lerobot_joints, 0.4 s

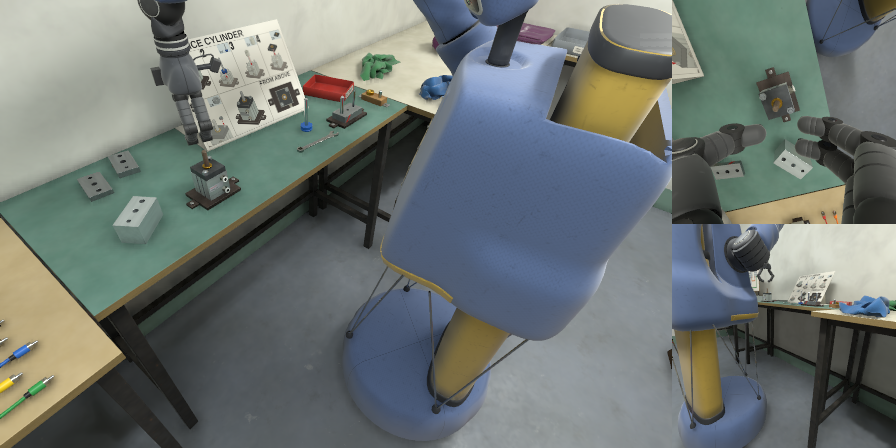R joints 139 -5 -112 97 -56 45 46, 606 265 986, 1 0 -100, -87 50 -1, 35, tips 0 -33 159, 15 25 160, -15 25 160. Torso joints 443. Base. Camera -19 752 1420, 33 -64 -69, -87 -49 4
{"j1.pos": 139.2, "j2.pos": -5.4, "j3.pos": -112.2, "j4.pos": 96.5, "j5.pos": -55.7, "j6.pos": 44.8, "j7.pos": 46.3, "grip.pos": 23, "thumb_x.pos": 0.0, "thumb_y.pos": -32.9, "thumb_z.pos": 159.3, "index_x.pos": 15.2, "index_y.pos": 24.8, "index_z.pos": 160.2, "middle_x.pos": -15.2, "middle_y.pos": 24.8, "middle_z.pos": 160.2, "t1.pos": 443.0, "forward.pos": 0.0, "left.pos": 0.0, "turn_left.pos": 0.0}

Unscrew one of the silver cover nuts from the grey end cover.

{"j1.pos": 139.2, "j2.pos": -6.5, "j3.pos": -112.3, "j4.pos": 96.9, "j5.pos": -54.3, "j6.pos": 44.5, "j7.pos": 41.9, "grip.pos": 16, "thumb_x.pos": 0.0, "thumb_y.pos": -24.0, "thumb_z.pos": 158.2, "index_x.pos": 15.2, "index_y.pos": 21.7, "index_z.pos": 159.7, "middle_x.pos": -15.2, "middle_y.pos": 21.7, "middle_z.pos": 159.7, "t1.pos": 443.1, "forward.pos": 0.0, "left.pos": 0.0, "turn_left.pos": 0.0}
